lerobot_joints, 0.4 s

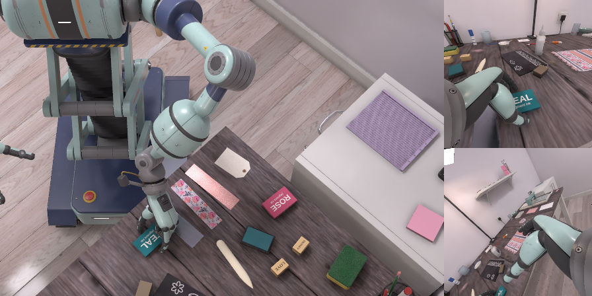R joints 51 37 -35 134 30 -78 116, 542 -72 270, 42 82 -38, 89 -46 -1, 96, tips 15 -12 123, 21 106 124, 4 106 125, -13 107 122. L joints -66 143 36 113 -147 54 -17, 607 216 14, 37 -36 -86, -71 -71 -1, 45, tips 16 -6 124, 15 -87 125, 6 -44 75, -10 -40 66. Torso joints 264. Camera 1125 412 1597, -44 -1 -90, 0 100 -1
{"right_j1.pos": 50.8, "right_j2.pos": 36.8, "right_j3.pos": -34.8, "right_j4.pos": 134.0, "right_j5.pos": 30.2, "right_j6.pos": -78.0, "right_j7.pos": 116.1, "right_grip.pos": 100, "right_thumb_x.pos": 14.9, "right_thumb_y.pos": -12.0, "right_thumb_z.pos": 123.1, "right_index_x.pos": 21.1, "right_index_y.pos": 105.6, "right_index_z.pos": 124.2, "right_middle_x.pos": 3.9, "right_middle_y.pos": 106.3, "right_middle_z.pos": 125.3, "right_ring_x.pos": -12.6, "right_ring_y.pos": 106.7, "right_ring_z.pos": 121.6, "left_j1.pos": -65.6, "left_j2.pos": 143.4, "left_j3.pos": 35.9, "left_j4.pos": 113.0, "left_j5.pos": -147.2, "left_j6.pos": 53.7, "left_j7.pos": -17.1, "left_grip.pos": 47, "left_thumb_x.pos": 15.7, "left_thumb_y.pos": -5.8, "left_thumb_z.pos": 124.4, "left_index_x.pos": 15.2, "left_index_y.pos": -87.5, "left_index_z.pos": 125.2, "left_middle_x.pos": 6.0, "left_middle_y.pos": -43.6, "left_middle_z.pos": 74.6, "left_ring_x.pos": -9.9, "left_ring_y.pos": -40.4, "left_ring_z.pos": 66.2, "t1.pos": 263.5}

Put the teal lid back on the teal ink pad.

{"right_j1.pos": 50.9, "right_j2.pos": 36.7, "right_j3.pos": -34.8, "right_j4.pos": 133.7, "right_j5.pos": 30.4, "right_j6.pos": -78.0, "right_j7.pos": 116.0, "right_grip.pos": 100, "right_thumb_x.pos": 14.9, "right_thumb_y.pos": -12.0, "right_thumb_z.pos": 123.1, "right_index_x.pos": 21.1, "right_index_y.pos": 105.6, "right_index_z.pos": 124.3, "right_middle_x.pos": 3.9, "right_middle_y.pos": 106.3, "right_middle_z.pos": 125.3, "right_ring_x.pos": -12.6, "right_ring_y.pos": 106.7, "right_ring_z.pos": 121.6, "left_j1.pos": -65.4, "left_j2.pos": 144.4, "left_j3.pos": 34.6, "left_j4.pos": 112.6, "left_j5.pos": -147.8, "left_j6.pos": 53.0, "left_j7.pos": -15.7, "left_grip.pos": 47, "left_thumb_x.pos": 15.4, "left_thumb_y.pos": -5.6, "left_thumb_z.pos": 124.4, "left_index_x.pos": 15.3, "left_index_y.pos": -87.1, "left_index_z.pos": 125.2, "left_middle_x.pos": 6.8, "left_middle_y.pos": -43.6, "left_middle_z.pos": 74.2, "left_ring_x.pos": -9.9, "left_ring_y.pos": -39.8, "left_ring_z.pos": 65.6, "t1.pos": 262.4}
